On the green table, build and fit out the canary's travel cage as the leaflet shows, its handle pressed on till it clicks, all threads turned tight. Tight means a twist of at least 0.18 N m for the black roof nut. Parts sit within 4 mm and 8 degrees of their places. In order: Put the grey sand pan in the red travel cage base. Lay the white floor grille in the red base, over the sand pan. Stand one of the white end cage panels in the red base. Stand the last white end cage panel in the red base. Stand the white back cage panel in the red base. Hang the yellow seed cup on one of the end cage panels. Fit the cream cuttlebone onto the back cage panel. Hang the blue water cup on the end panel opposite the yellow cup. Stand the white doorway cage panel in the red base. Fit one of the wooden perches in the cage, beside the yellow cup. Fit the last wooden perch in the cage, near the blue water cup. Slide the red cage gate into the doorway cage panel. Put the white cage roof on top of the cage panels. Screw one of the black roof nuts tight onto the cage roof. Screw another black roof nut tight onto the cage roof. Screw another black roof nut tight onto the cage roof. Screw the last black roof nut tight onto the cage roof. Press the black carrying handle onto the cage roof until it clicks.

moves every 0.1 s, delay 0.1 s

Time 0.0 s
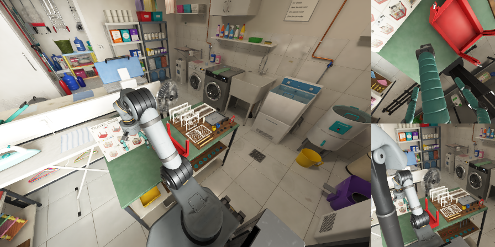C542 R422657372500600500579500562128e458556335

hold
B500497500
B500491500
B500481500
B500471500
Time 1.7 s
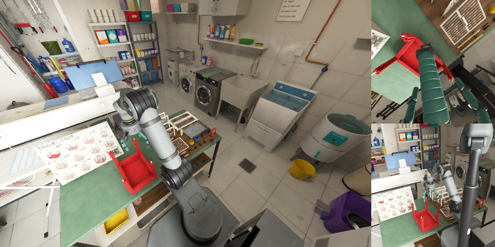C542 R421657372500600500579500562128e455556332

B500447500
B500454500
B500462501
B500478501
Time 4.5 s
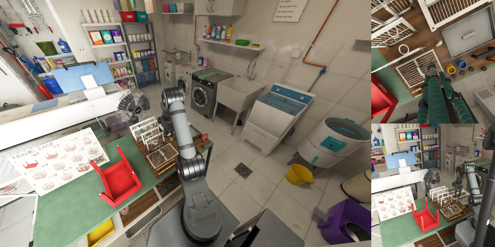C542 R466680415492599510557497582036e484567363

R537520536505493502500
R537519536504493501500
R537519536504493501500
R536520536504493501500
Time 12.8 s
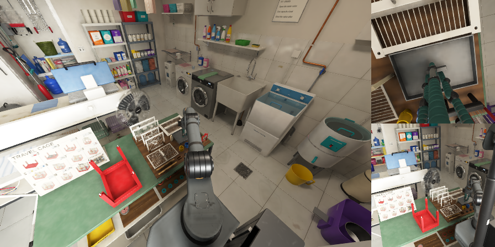C542 R494714450489598515541491591030e505617385

R500501501500500500474
hold
hold
hold
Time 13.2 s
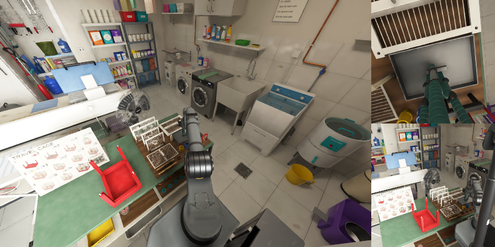C542 R494714450489598515541491591022e505618385

hold
hold
hold
R500493500
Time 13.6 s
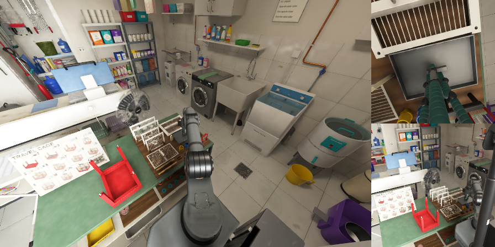C542 R494714450489598515541491591021e505618385

R500482500
R500466501
R500453500
R497446497500499500500
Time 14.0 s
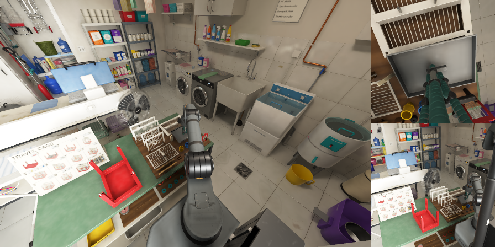C542 R494704450489598516541490591020e505610385

R493446493500497500500
R485451485499493499500
R477456477499490498500
R471462471499488497500
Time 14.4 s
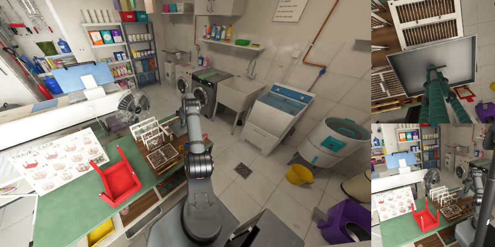C542 R490682446488598515534490593020e504591381

R468467467499486497500
R465475464499485497500
R462482463498484497500
R460487462498483497500
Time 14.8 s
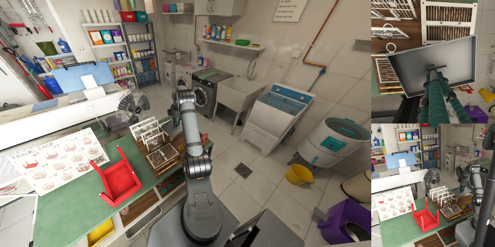C542 R476670432489599513514488598020e496574371

R460489461499483497500
R461490460499483497500
R461489460499483497500
R461489461498483498500
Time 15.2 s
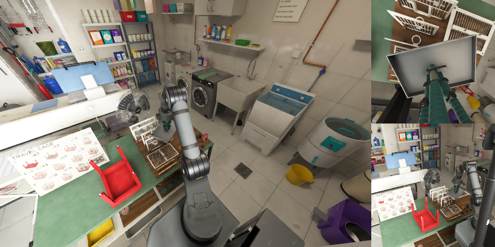C542 R459665415491599510488489599020e486565361

R461489462498483498500
R461490462499484498500
R461490461499484498500
R461489461499483498500
